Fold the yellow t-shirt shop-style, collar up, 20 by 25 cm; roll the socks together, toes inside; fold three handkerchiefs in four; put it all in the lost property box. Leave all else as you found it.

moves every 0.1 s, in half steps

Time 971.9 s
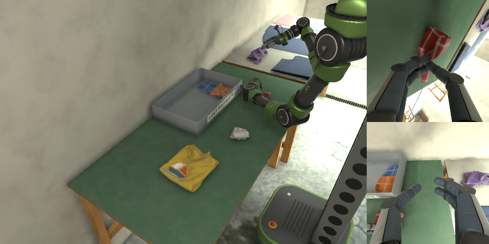C538 R616685669434557549555492583025t500479646i512521646m488521647e676682577 L600733611539571558521432570000t500504645i512494647m488494647e604681489

L473538459
L473534461
L475528463501504504500
L478524467501508508500
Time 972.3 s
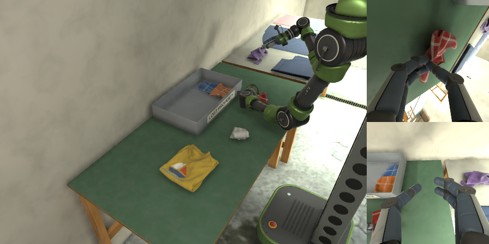C538 R616685669434557549555492583025t500479646i512521646m488521647e676682577 L595739605539572558522432570000t500504645i512494647m488494647e603682486

L480522468501510510500
L480520470503510510500
L480518470503512510500
L482514472503512510500
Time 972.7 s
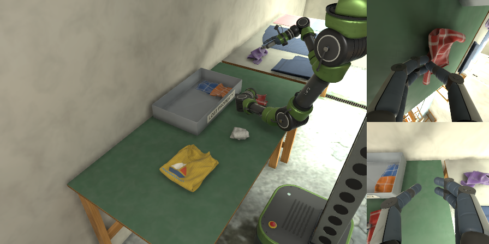C538 R616685669434557549555492583025t500479646i512521646m488521647e676682577 L592743601539573557530432567000t500504645i512494647m488494647e602682485

L482512472504512512500
L485508476504510512500
L489506481
L495500491501504504500
